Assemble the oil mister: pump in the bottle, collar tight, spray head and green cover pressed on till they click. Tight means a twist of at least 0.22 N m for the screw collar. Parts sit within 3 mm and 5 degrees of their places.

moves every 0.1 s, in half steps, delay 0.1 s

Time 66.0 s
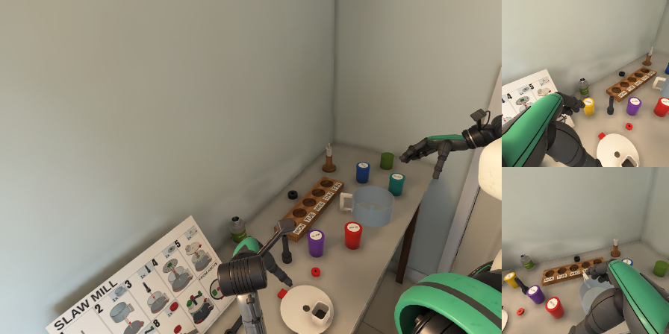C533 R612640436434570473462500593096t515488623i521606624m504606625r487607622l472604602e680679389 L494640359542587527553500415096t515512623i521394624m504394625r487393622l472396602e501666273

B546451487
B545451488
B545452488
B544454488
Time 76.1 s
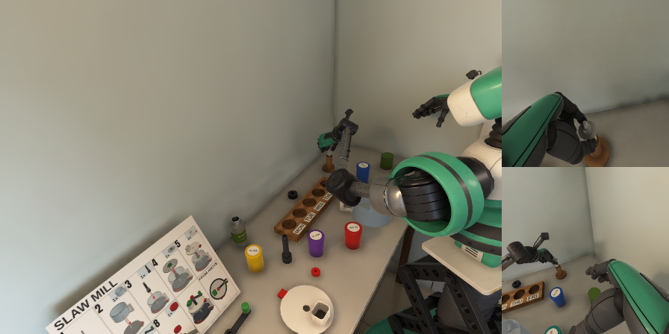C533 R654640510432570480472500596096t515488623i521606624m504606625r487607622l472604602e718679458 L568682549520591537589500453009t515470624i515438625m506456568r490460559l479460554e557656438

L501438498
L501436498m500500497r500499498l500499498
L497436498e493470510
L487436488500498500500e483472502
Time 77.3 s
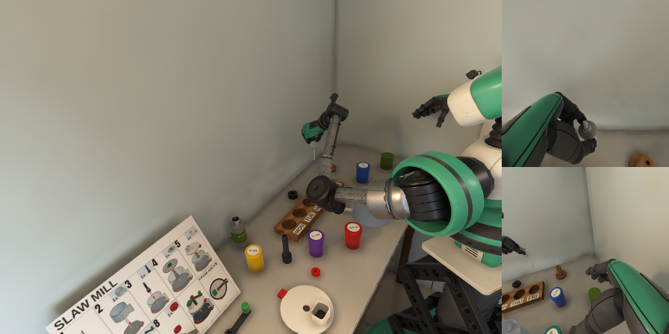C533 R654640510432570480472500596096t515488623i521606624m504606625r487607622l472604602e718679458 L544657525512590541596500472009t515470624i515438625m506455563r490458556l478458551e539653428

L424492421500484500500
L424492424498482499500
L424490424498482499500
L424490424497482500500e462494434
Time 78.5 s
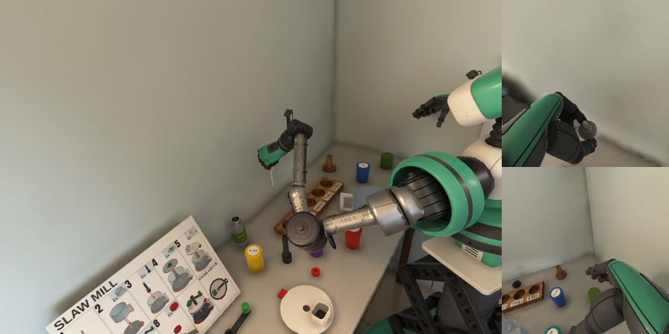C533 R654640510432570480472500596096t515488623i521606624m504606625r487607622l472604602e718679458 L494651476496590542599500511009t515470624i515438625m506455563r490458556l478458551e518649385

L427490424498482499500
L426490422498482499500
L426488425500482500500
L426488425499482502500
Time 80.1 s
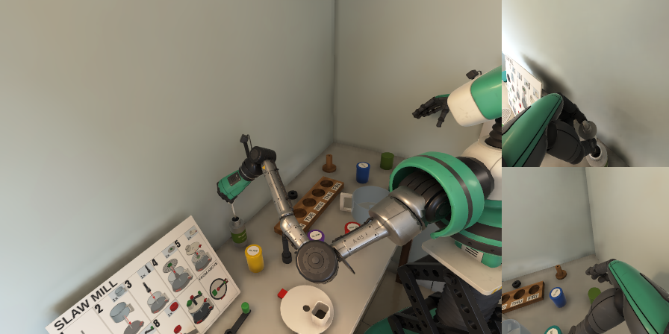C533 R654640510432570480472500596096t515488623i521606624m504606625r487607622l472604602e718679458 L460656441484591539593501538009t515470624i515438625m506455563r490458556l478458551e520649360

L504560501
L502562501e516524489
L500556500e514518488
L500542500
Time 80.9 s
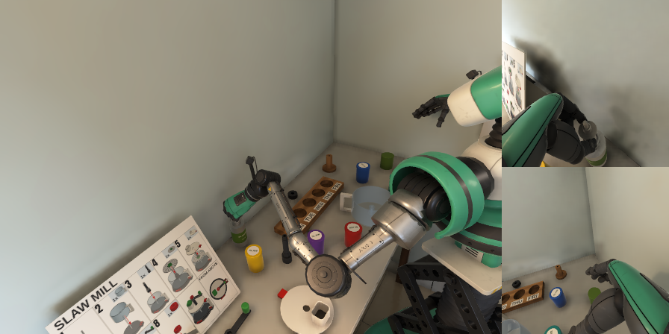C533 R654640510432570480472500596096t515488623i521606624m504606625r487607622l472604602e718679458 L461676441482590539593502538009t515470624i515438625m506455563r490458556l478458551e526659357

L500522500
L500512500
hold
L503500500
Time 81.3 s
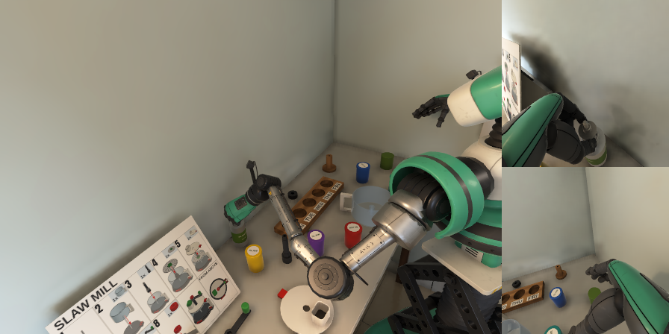C533 R654640510432570480472500596096t515488623i521606624m504606625r487607622l472604602e718679458 L461680441482590539593502538009t515470624i515438625m506455563r490458556l478458551e527661357

hold
Lt502488496i502512496r500499500
Lt501496499i501504499
Lt500501500i500499500r500501500
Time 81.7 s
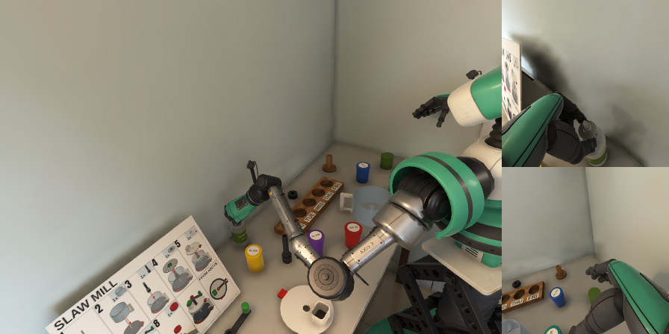C533 R654640510432570480472500596096t515488623i521606624m504606625r487607622l472604602e718679458 L461680441482590539593502538009t515470624i515438625m506455563r490457556l478458551e527661357

Lt500501500i500499500r500501500
Lt500502500i500499500
Lt500502500i500498500
Lt500506500i500494500m500500502r500500501l500501501
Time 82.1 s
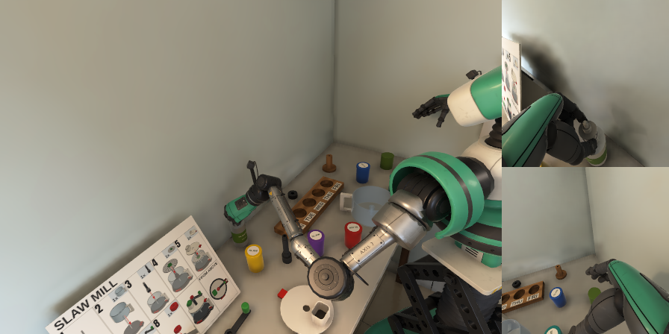C533 R654640510432570480472500596096t515488623i521606624m504606625r487607622l472604602e718679458 L461680441483590539593502538012t515472624i515435626m506455563r490458556l478459551e527661357

Lt500511500i500487499m500499504r500502503
Lt500514501i500486500m500502507r500501506l501502505
Lt500510500m500502508r500501504l501501504
Lt500505500m500502507r500500503l501502504
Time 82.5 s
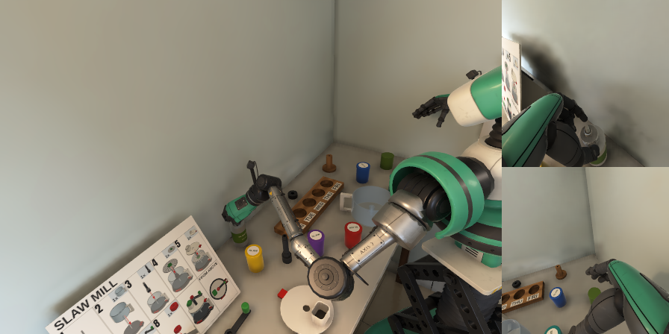C533 R654640510432570480472500596096t515488623i521606624m504606625r487607622l472604602e718679458 L461680441483590539593502538030t515484625i515422625m506456568r490460560l478460554e527661357

Lm500500504r500500502l500500504
Lr500500502
Lr500500502
L500500500m500500501r500500502l501500502
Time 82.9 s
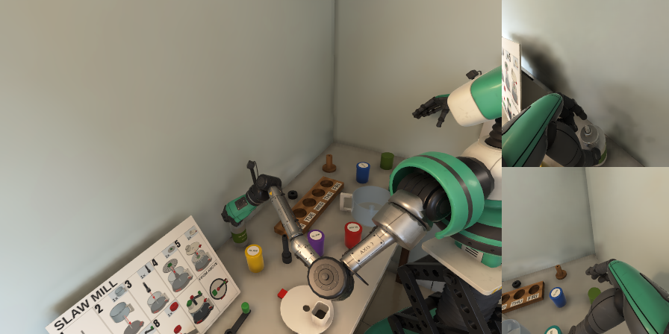C533 R654640510432570480472500596096t515488623i521606624m504606625r487607622l472604602e718679458 L461680441483590539593502538034t515487624i515420626m506457574r490460563l478461558e527661357

Lr500500502
Lr500500502
L500502500
hold
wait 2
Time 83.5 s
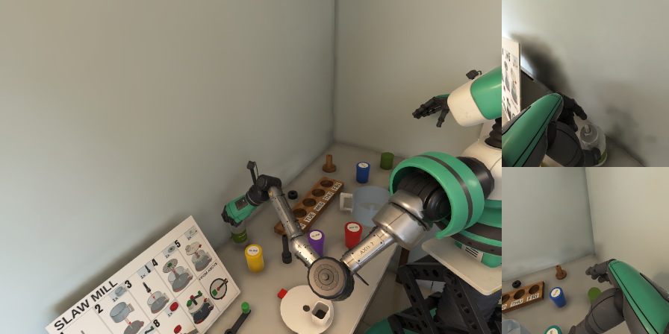C533 R654640510432570480472500596096t515488623i521606624m504606625r487607622l472604602e718679458 L461680441483590539593502538034t515487624i515420626m506457574r490460566l479461560e527661357

L500500500
L500498500
L500480500
L502456497
L512436487e494484495
L526430472e500490487
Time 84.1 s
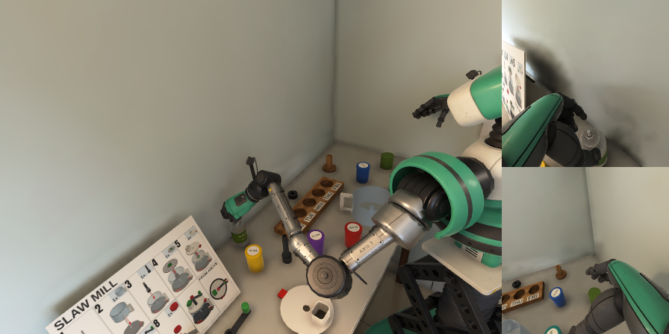C533 R654640510432570480472500596096t515488623i521606624m504606625r487607622l472604602e718679458 L461674441482590539593502538034t515487624i515420626m506457574r490460566l479461560e526660357

L541438455e514506478
L549456447e523522475
L543470455e523520479
L531482468
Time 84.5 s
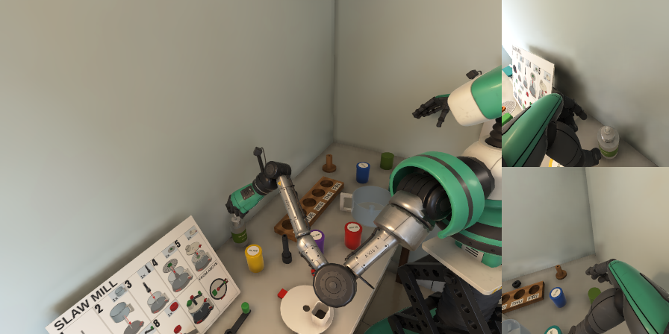C533 R654640510432570480472500596096t515488623i521606624m504606625r487607622l472604602e718679458 L470662431482590540593502538034t515487624i515420626m506457574r490460566l479461560e529661353

L515490484
hold
hold
hold
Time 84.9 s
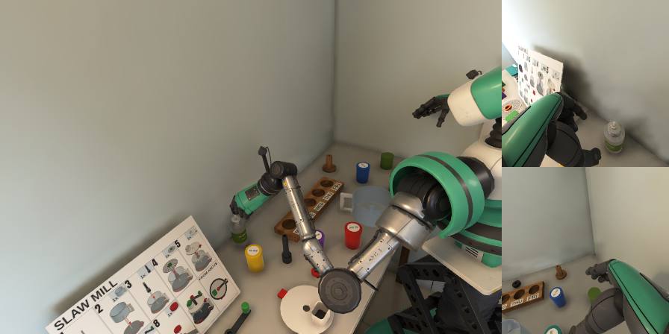C533 R654640510432570480472500596096t515488623i521606624m504606625r487607622l472604602e718679458 L473660428483590539593501538034t515487624i515420626m506457574r490460566l479461560e531663351

hold
Lt500503501i500496501m500500504
Lt500510501i503488501m499495522
Lt500519500i505483500m498472544
Lt500521498i506479498m498448545
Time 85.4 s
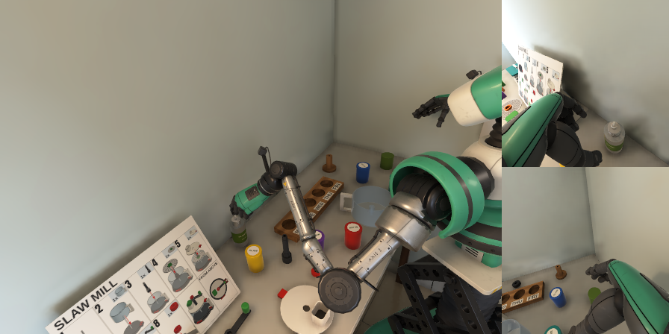C533 R654640510432570480472500596096t515488623i521606624m504606625r487607622l472604602e718679458 L473660428483590539593501538044t515493625i517412627m506456588r490460566l479461560e531663351

Lt500516498i506485498m500447529
Lm503461508
Lm502481500
hold
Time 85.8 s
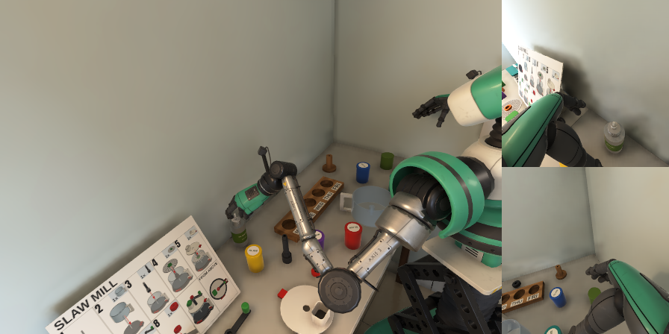C533 R654640510432570480472500596096t515488623i521606624m504606625r487607622l472604602e718679458 L473660428483590539593501538096t515512623i523395625m506399626r490460566l479461560e531663351

L502500501t500498501i500503501m500503500
L506502509498506503500t500493501i500508501m500511500
L511506518495514506500t500489501i500511500m500512500
L516514529491522508500t500487501m500512500
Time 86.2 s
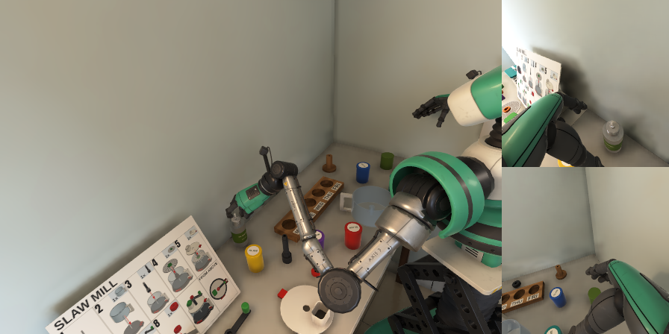C533 R654640510432570480472500596096t515488623i521606624m504606625r487607622l472604602e718679458 L474661430482590539594503535092t515509624i523402627m506402625r490460566l479461560e531663351

L521518538487528510500m500512500
L523520542486532512500i500506499m500506500
L525520543486534512500t500497498i500505500m500505500
L526518542486534512500t500494499i500506500m500503500e493484492
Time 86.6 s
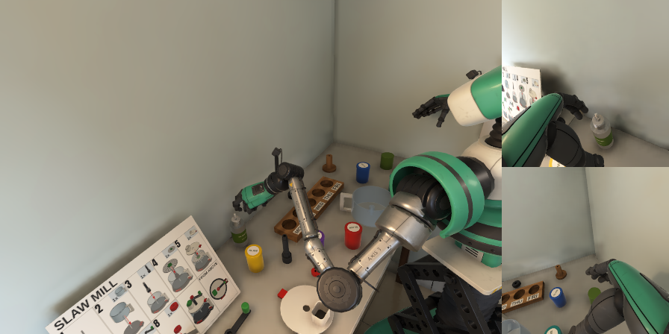C533 R654640510432570480472500596096t515488623i521606624m504606625r487607622l472604602e718679458 L478665438483593534598513513070t515497625i523410625m506413625r490460566l479461560e531662350

L526518542486532512500t500497500i500504500e490480493
L525520543488532513500t500496500e490482497
L525520543488534513500t500496500i500503500m500503499l500500499
L525520543486534512500t500499500i500501500m501500500
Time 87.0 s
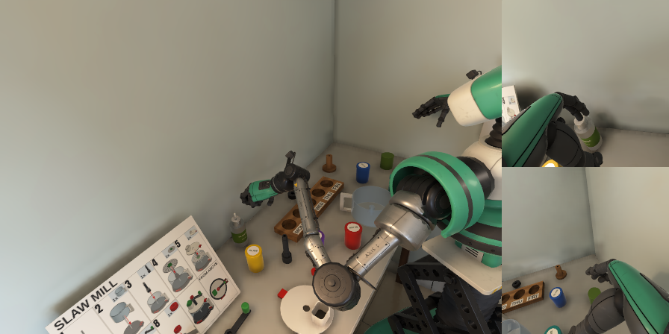C533 R654640510432570480472500596096t515488623i521606624m504606625r487607622l472604602e718679458 L484669447481594528596523487061t515492625i523416625m506416625r490460566l479461560e528658349

L525518543486532512500t500497500i500503500m500502500
L526518542486532512500t499500500i501500500m500499500
L526520542488534513500
L525520543488534513500t500501500i500499500l500500501
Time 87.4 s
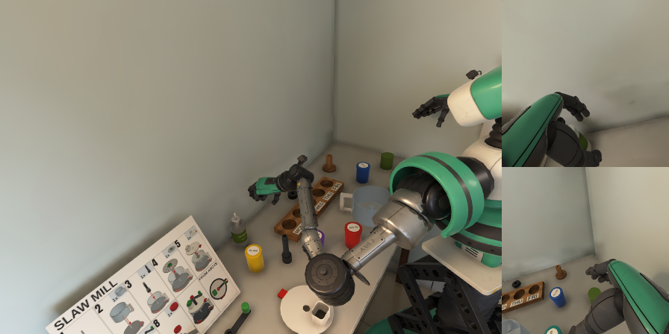C533 R654640510432570480472500596096t515488623i521606624m504606625r487607622l472604602e718679458 L489674456479595523588529461057t515490624i524417625m506417625r490460566l479461559e525653351

L525520543486532512500e475456517
L525520543486532512500e473448520
L525518543486534512500e475446524
L528520543486534512500e476442529
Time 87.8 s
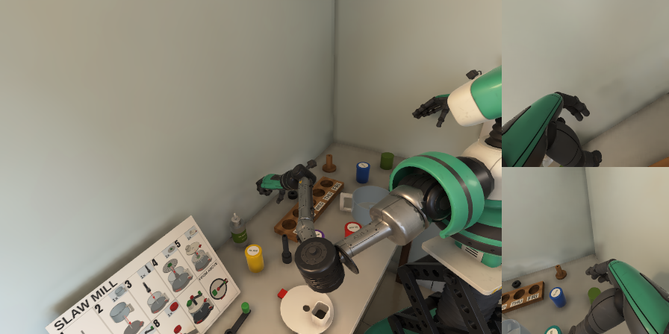C533 R654640510432570480472500596096t515488623i521606624m504606625r487607622l472604602e718679458 L494678465474595518572531438059t515490624i524417625m506417625r490460566l478461560e520644354

L525520541487532510500e483468530
L522520541489532512500
L525520543489532512500
L527518545486534512500
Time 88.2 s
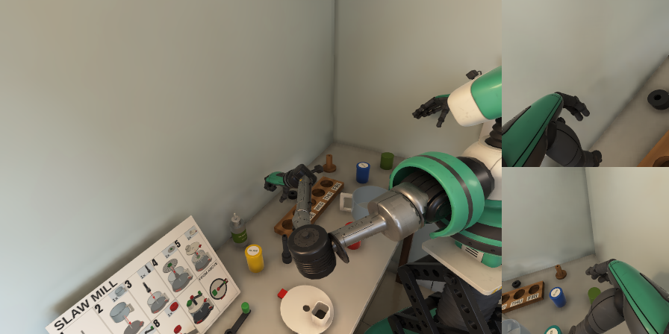C533 R654640510432570480472500596096t515488623i521606624m504606625r487607622l472604602e718679458 L499683474470594515552530420059t515490624i523417625m506417625r490460566l478461560e517639360

L527518545486534512500
L527518545488534513500
L526520542488532513500
L525520541488532513500
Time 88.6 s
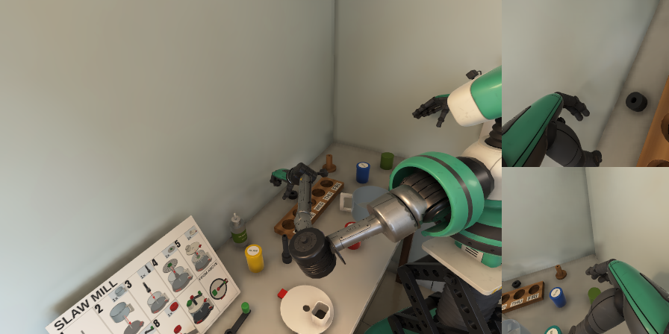C533 R654640510432570480472500596096t515488623i521606624m504606625r487607622l472604602e718679458 L505687483464592513527524407059t515490624i523417625m506417625r490460566l478461560e518649368

L526520542486534512500
L526518542486534512500
L526520542488532513500
L525520541488532513500
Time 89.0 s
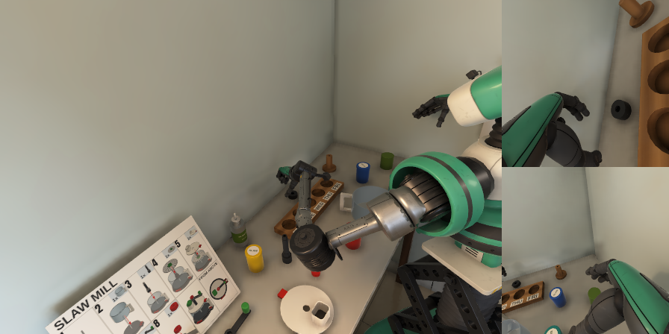C533 R654640510432571480472500596096t515488623i521606624m504606625r487607622l472604602e718679458 L511691492459590513501515401059t515490624i523417625m506417625r490460566l478461560e520655377

L525520541486532512500
L525518541486532512500
L523522537489530512500
L517526525492520507500
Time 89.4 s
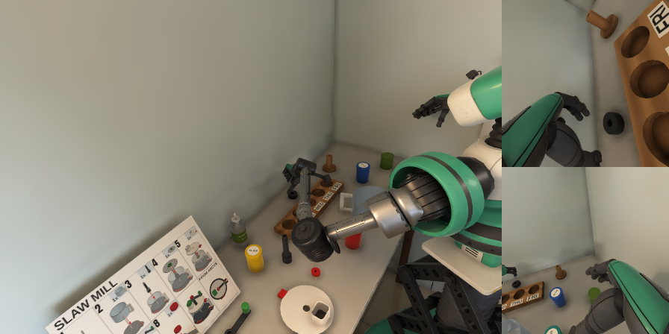C533 R654640510432570480472500596096t515488623i521606624m504606625r487607622l472604602e718679458 L516696501454587514477504403059t515490624i523417625m506417625r490460566l478461560e521658387

L508530513498510503500
L504520505499504502500
L502506501500502500500
hold
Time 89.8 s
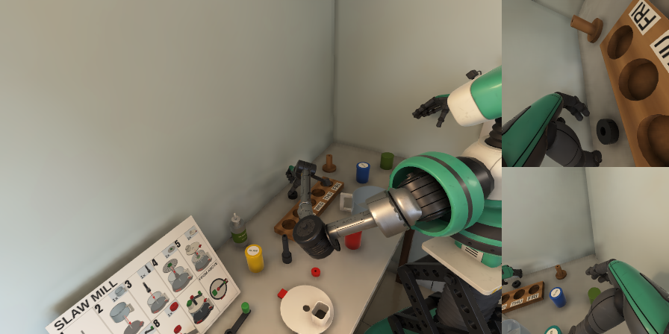C533 R654640510432570480472500596096t515488623i521606624m504606625r487607622l472604602e718679458 L517701504452587515470500405059t515490624i523417625m506417625r490460566l478461560e523660390

hold
L504514495
L507528490
L506534492
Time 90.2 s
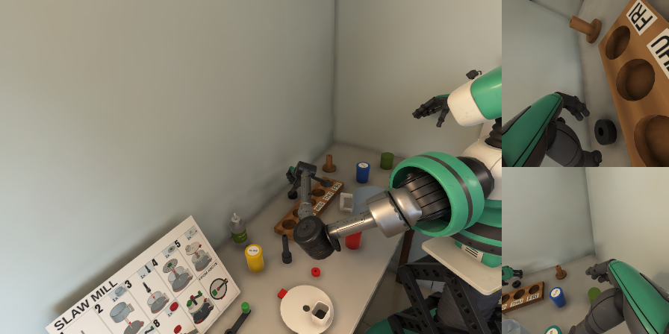C533 R654640510432570480472500596096t515488623i521606624m504606625r487607622l472604602e718679458 L518703503453587515470500405059t515490624i523417625m506417625r490460566l478461560e523660390

L502528497
L500524500
L500516500
L498508499
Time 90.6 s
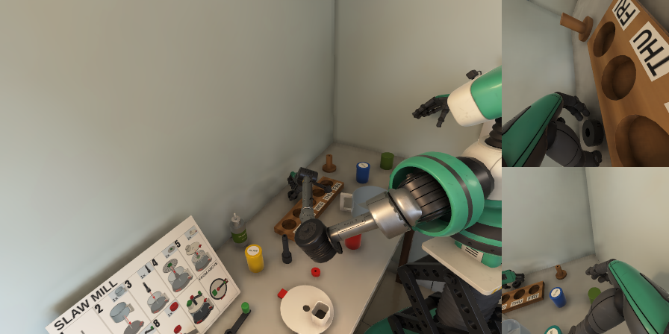C533 R654640510432570480472500596096t515488623i521606624m504606625r487607622l472604602e718679458 L518709503453587516469500405059t515490624i523417625m506417625r490460566l478461560e524662389

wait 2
L500500500
Lt500497500i500503500m500502500
Lt500495500i500505500m500505500
L499502502
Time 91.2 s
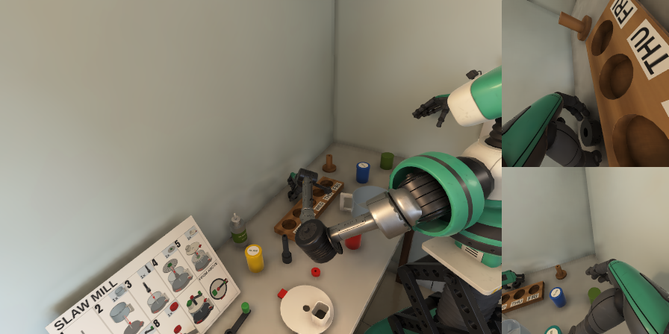C533 R654640510432570480472500596096t515488623i521606624m504606625r487607622l472604602e718679458 L518709503452587516470500405057t515489625i523417625m506417625r490460566l478461560e524662389

Lt500496500i500505500m500505500
Lt500496500i500505500m500505500
Lt500496500
Lt500496500i501505500m500504500
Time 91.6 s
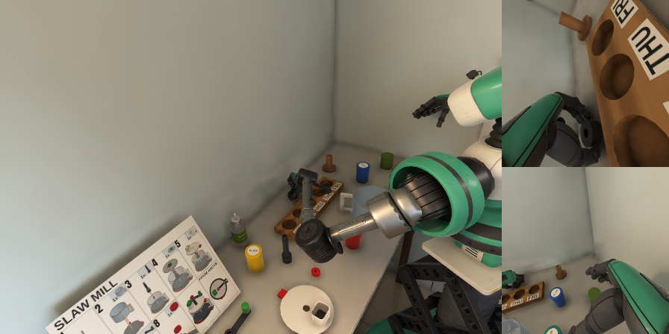C533 R654640510432570480472500596096t515488623i521606624m504606625r487607622l472604602e718679458 L518709503452587516469501405046t515484625i523422625m506424625r490460566l478461560e524662389

Lt500496500i501505500m500504500
Lt500496500m500504500
Lt500499500i500505500m500505500
Lt500501500i500505500m500499500
Li500505500
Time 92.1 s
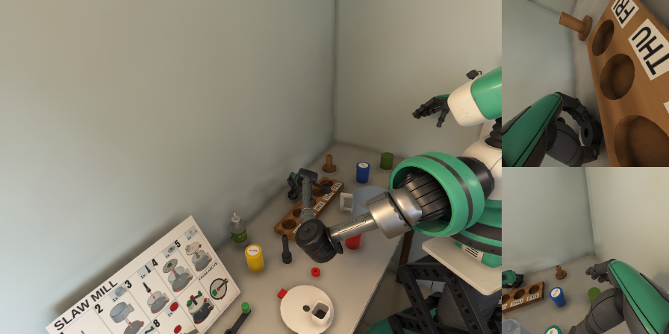C533 R654640510432570480472500596096t515488623i521606624m504606625r487607622l472604602e718679458 L518709503452587516470501405039t515482625i524427625m506428625r490460566l478461560e524662389

Li500505500
Lt500491499i500503499m500504499l500500499
Lt501479496i499508498m500511498r500500497l501500497
Lt503468491i499514496m500515495
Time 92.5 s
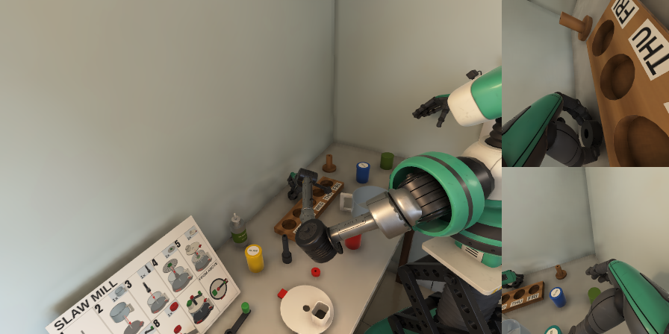C533 R654640510432570480472500596096t515488623i521606624m504606625r487607622l472604602e718679458 L518709503453587516470501405038t515481625i523429626m506428625r490460566l478461560e524662389

Lt503468490i498516496m499515495r500500497
Lt503468490i498518495m499516494r500500497l501500497
Lt503469490
Lr500500497
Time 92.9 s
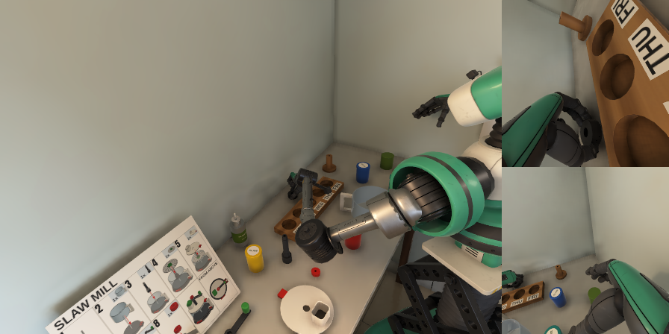C533 R654640510432570480472500596096t515488623i521606624m504606625r487607622l472604602e718679458 L518709503453587516470501405035t515479624i523429625m505429625r490460562l479461556e524662389

Lr500500497l500500498
hold
Lr500499497l500499498
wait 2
Lr500499499l500499499
L500498500
L501480498
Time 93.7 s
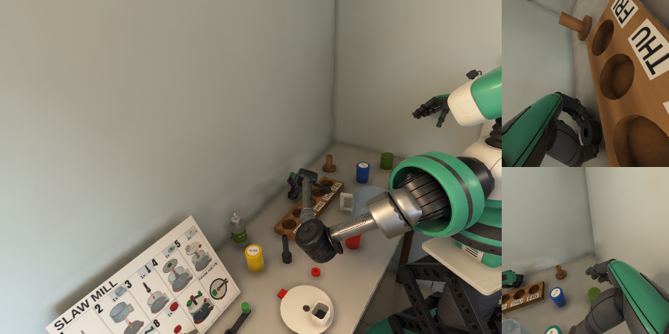C533 R654640510432570480472500596096t515488623i521606624m504606625r487607622l472604602e718679458 L518709503453587516470501405035t515479624i523429625m505429625r490459557l479460552e524662389

L500456500t502473492i499516496m500514495r499499499l500499499
L500428500t501478494i499513497m501511496
L500410500
L496400495t502476494m500512496r500499499
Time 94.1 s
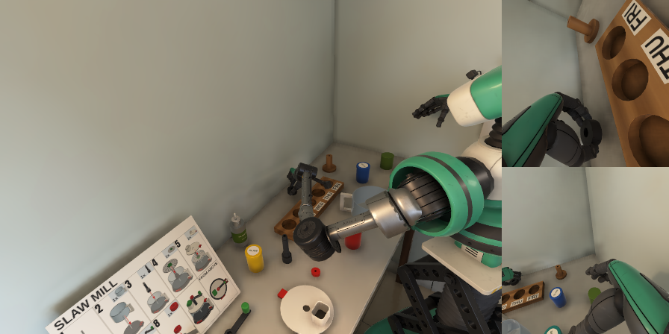C533 R654640510432570480472500596096t515488623i521606624m504606625r487607622l472604602e718679458 L518701503452587516470501405035t515479624i524429625m506429625r490458556l478458551e523660389

L490398487t502477494i498512497
L476404475t503476494i498513497
L464416461t503473492i498514496m500513495r500499500
L451434446t504470491i498516496m500515495
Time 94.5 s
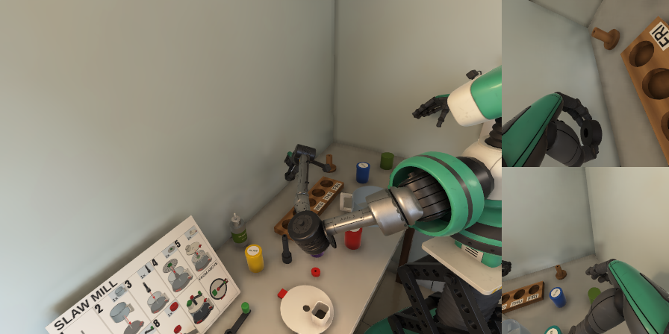C533 R654640510432570480472500596096t515488623i521606624m504606625r487607622l472604602e718679458 L516679500452587516470501405035t515479624i524429625m506429625r490457556l478458551e519652388

L440452433t504468490i498517496
L435470427e484434421
L432484424
L430488423t503472492i498515496m499514496
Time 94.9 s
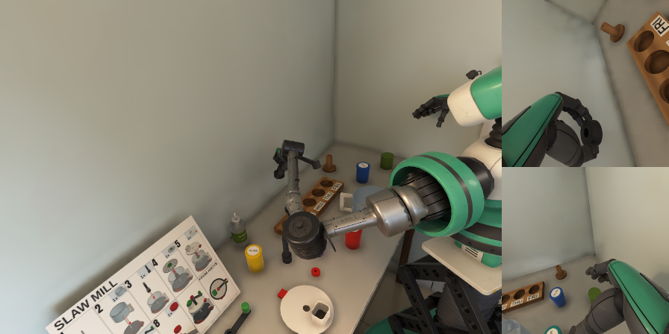C533 R654640510432570480472500596096t515488623i521606624m504606625r487607622l472604602e718679458 L504668487452587516470501405035t515479624i524430626m506430625r490457556l478458551e515641374

L432490424t503475493i498513496m499512496
L432490424t503476494
L432490424t503477494i498512497m500511496
L429488425498500499500
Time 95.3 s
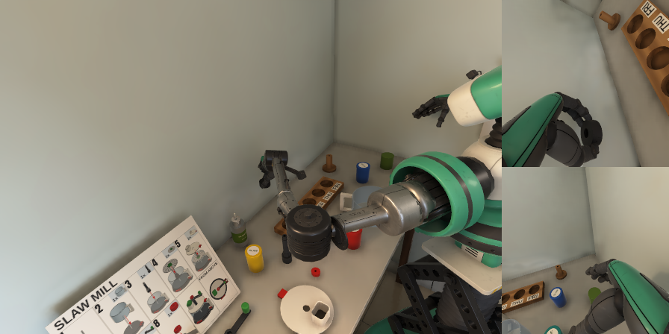C533 R654640510432570480472500596096t515488623i521606624m504606625r487607622l472604602e718679458 L489666471452586516469501405035t515480624i524430625m506430625r490457556l478458551e516619358

L429488425t502477494
L430490423
L432492424
L437504431
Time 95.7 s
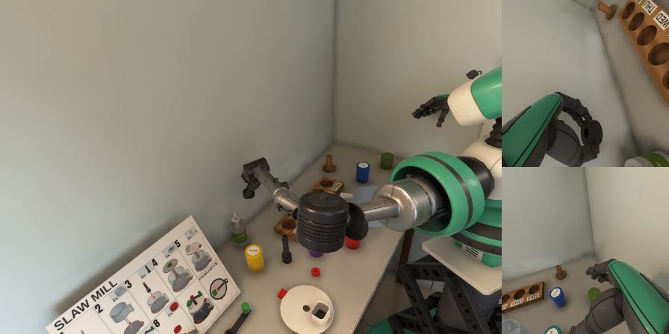C533 R654640510432570480472500596096t515488623i521606624m504606625r487607622l472604602e718679458 L473664454452587516469501405035t516480624i524430625m506430625r490457556l478458551e521606350

L449518442
L468528466
L487532488
L498522499
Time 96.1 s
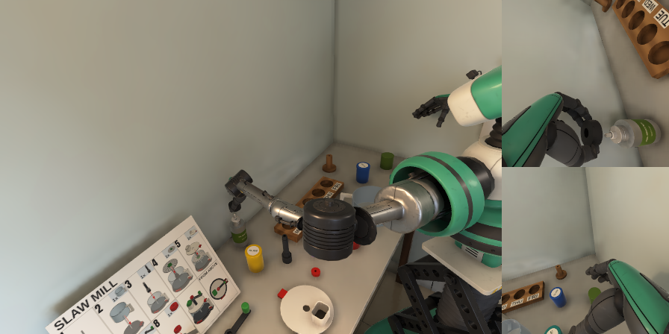C533 R654640510432570480472500596096t515488623i521606624m504606625r487607622l472604602e718679458 L462667442453587516469501405035t516480624i524430625m506430625r490457556l478458551e523607346

hold
hold
hold
hold
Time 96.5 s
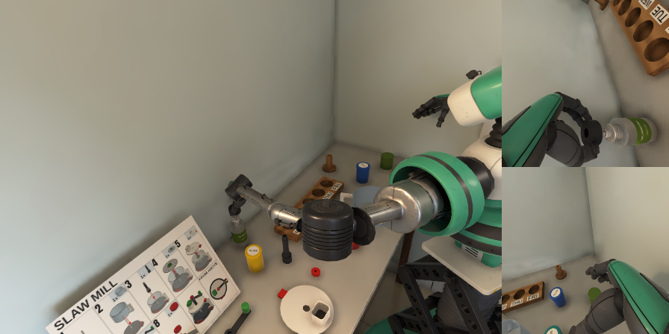C533 R654640510432570480472500596096t515488623i521606624m504606625r487607622l472604602e718679458 L462669442453587516469500405035t516480624i524430625m506430625r490457556l478458551e522608346

L498504499
L497508498
L496510499501500498500
L496510499
L498510499
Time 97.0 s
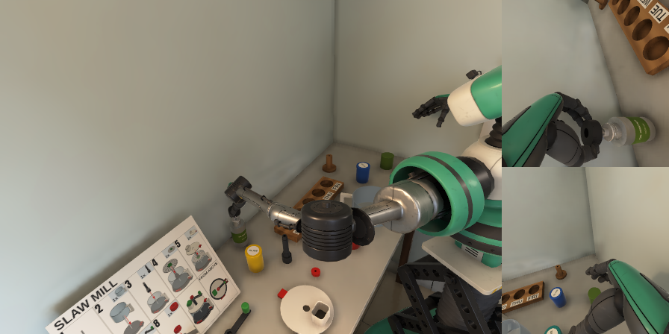C533 R654640510432570480472500596096t515488623i521606624m504606625r487607622l472604602e718679458 L461671442453587516469501405035t516480624i524430625m506430625r490457556l478458551e522608347

L500510497t500477494
L501510498
L501510498
L501512498
